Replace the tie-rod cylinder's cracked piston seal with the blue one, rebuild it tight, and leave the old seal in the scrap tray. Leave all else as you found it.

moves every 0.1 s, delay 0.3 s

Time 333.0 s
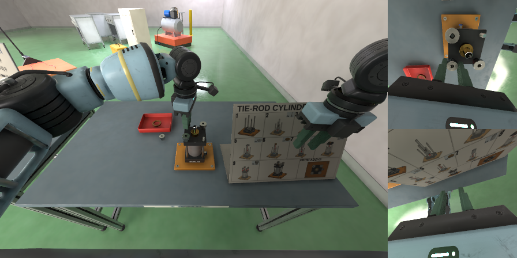C545 R577574301500600500599500490030e633537252 L493584335500600500475500403025e425536297 E500545

L500500501500558500500e500502500
L500500501500558500500
L500500502500558500500
L501500502500558500500e501500500
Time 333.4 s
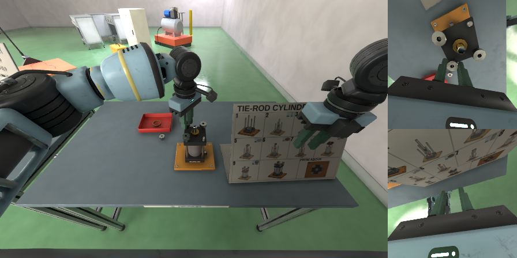C545 R577574301500600500599500490030e633537252 L493584335500600500431500427025e426536297 E500545

L501500502500558500500
L501500502500559499500
L502500502500559499500
L502500502501558499500e501501501
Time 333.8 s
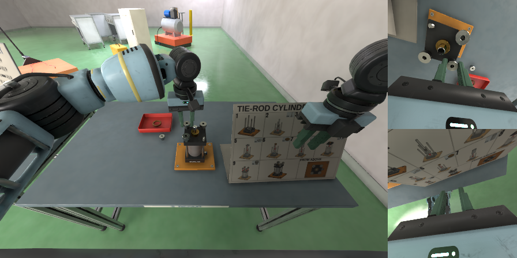C545 R577574301500600500599500490030e633537252 L492584335500600500400500504025e425537297 E500545

L502500502501558499500
L503500501500558499500e501500500
L503500501500558499500
L503500501500559499500
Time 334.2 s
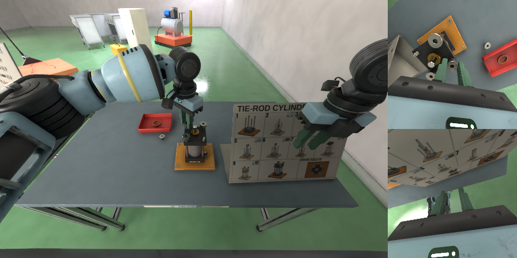C545 R577574301500600500599500490030e633537252 L492584335500600500438500578025e426538297 E500545

L503500500500559499500e502501501
L503500500500558499500
L503500500500559499500
L503500499500559500500e501500500
